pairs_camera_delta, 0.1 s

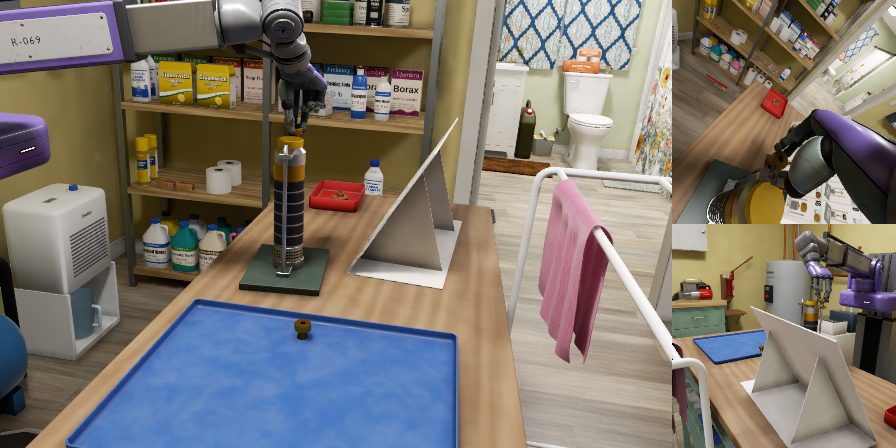R -79 -189 1144, -5 94 34, 30 -31 90, 22, tips 15 28 122, 24 64 123, 6 65 123, -9 31 78, -18 32 70. Base. Camera 503, 5 -94 -34

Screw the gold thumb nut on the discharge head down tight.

position x=+0 y=+0 z=+0 grip=-17 thumb thumb_x=+2 thumb_y=+16 thumb_z=-5 index index_x=-2 index_y=-9 index_z=-2 middle middle_x=-1 middle_y=-7 middle_z=-3 ring ring_x=+0 ring_y=-1 ring_z=-4 little little_x=+2 little_y=-1 little_z=-4 | base forward=+0 left=+0 turn_left=+0.0
